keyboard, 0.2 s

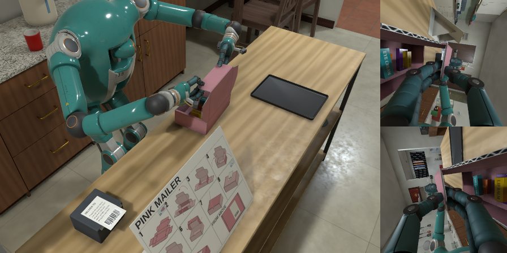R 43 785 1078, 64 22 74, -18 97 -13, 0, tips 0 -7 144, 12 6 146, -12 8 147. L 123 786 1219, -30 20 -93, 0 -98 -20, 0, tips 0 8 145, 12 -5 147, -12 -8 146. Base. Camera 995, 0 68 74, 100 0 0

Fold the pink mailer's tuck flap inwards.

R> f6 k4 l6 middle 0 -1 0 L> a1 f5 w1 k3 l6 index 0 -1 1 middle 0 2 0
